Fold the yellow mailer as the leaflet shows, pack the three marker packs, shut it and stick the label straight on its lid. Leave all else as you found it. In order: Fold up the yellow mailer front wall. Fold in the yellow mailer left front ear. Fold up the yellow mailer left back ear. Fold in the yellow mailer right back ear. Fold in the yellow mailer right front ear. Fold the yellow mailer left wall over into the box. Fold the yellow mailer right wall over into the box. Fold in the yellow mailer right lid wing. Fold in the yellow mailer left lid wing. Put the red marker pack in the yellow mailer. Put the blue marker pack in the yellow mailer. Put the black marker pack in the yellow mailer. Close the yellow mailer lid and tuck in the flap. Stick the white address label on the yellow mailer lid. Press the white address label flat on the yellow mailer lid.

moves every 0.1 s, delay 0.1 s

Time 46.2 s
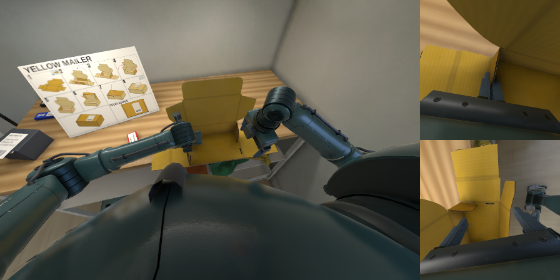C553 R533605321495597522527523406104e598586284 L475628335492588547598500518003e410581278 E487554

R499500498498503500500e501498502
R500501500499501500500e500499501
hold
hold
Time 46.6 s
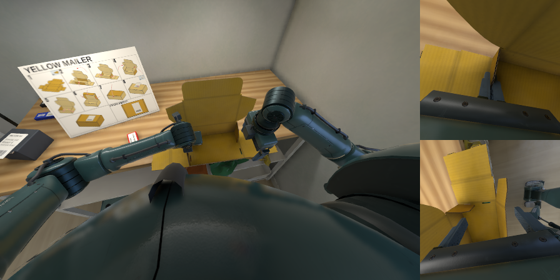C553 R533605319496598520522521405104e598585285 L475628335492588547598500518003e410581278 E487554

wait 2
R500517501e510494495
R501531501e515493490
R501530504
R500521509
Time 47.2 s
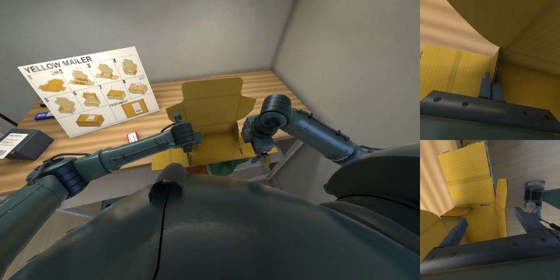C553 R533613320496598520522521405104e602584282 L474628335492588547598500518003e410581278 E487554

R498508515
R496498520
R496493523
R497493522
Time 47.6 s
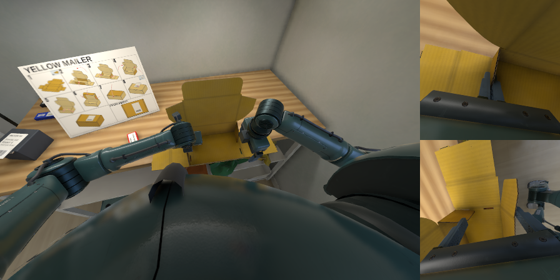C553 R532616327496598520522521405104e599585285 L475628335492588547598500518003e410581278 E487554

R498501515
R499510507500500500496
R499515502
R499515501
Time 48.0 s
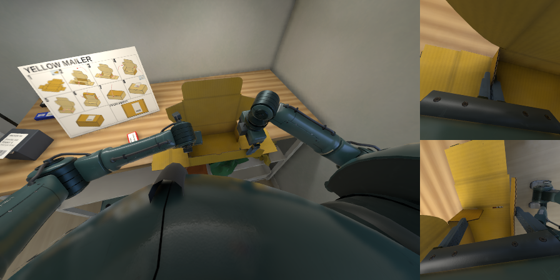C553 R532617332496598520522521405101e597585286 L474628335491588547598500518003e410581278 E487554

R500514500
R500513500
hold
hold
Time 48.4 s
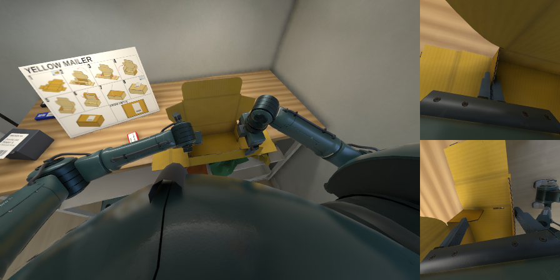C553 R532617332495597524521524405101e598585286 L474628335491588547598500518003e411581278 E487554

hold
hold
L499507501499500500528
L499504501
L500501501
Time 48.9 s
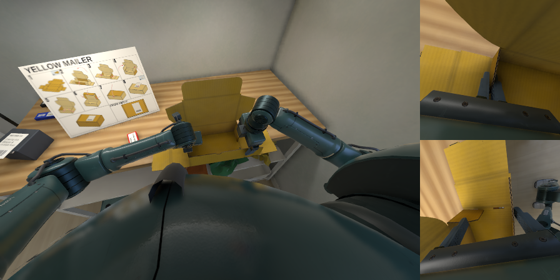C553 R532617332495597524522525406100e599585285 L474629335491588546598500519015e411581278 E487554

L501493501500500499500
L500476498496500495500
L498462493492500490530e485486502
L494462491491500486500e479487497
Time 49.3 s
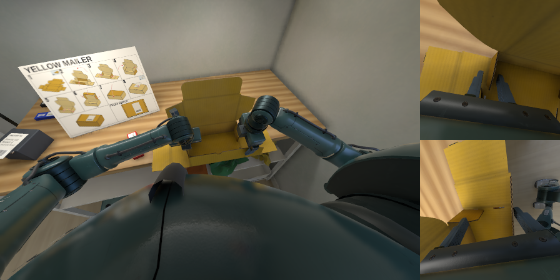C553 R532617332494597525522525406101e598585285 L474619333498591542598493519039e407578278 E487554

L491472490492499485500
L486486490493498484500
L483496491494498482500
L481502491494498482500
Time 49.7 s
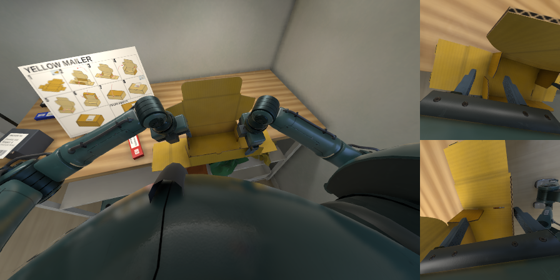C553 R532617332494597525522525406101e598585285 L468611328520592532593471523061e396577271 E487554

L480505490495497483500
L475511486497495485500
L469517482499493486500
L465522479501492487500
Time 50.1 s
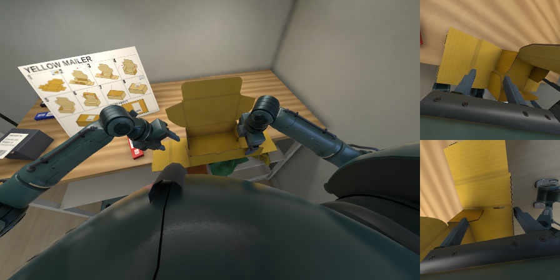C553 R532617332494597525522525406101e599585285 L457615322540586531581451531061e383579252 E487554

L464525477502491488500
L464527477502491488500
L465527477502491488500
L465526478501491488500
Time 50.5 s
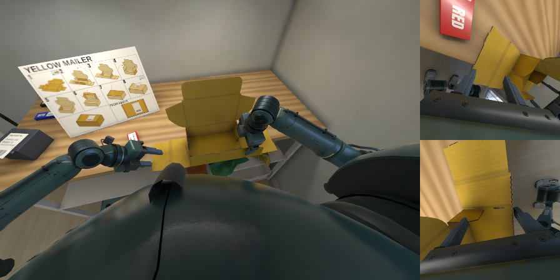C553 R532617332494597525522525406101e599585285 L441626311550577540566436540061e373574227 E487554

L466527479501492488500
L475535486501494492500
L491540495501496496500e504509495
L514529502
